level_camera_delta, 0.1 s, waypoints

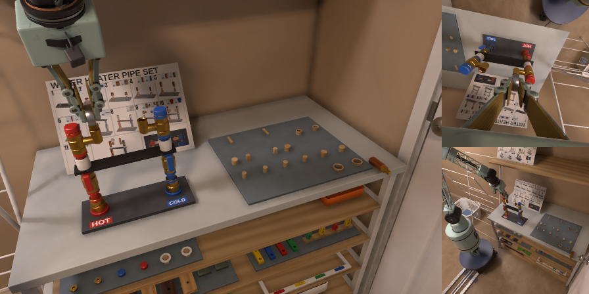R -306 309 633, -16 92 36, -92 -1 -38, 15. Base. Camera 623, -2 55 83, 100 4 0

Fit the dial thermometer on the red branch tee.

R500499501501472501485 B500500500
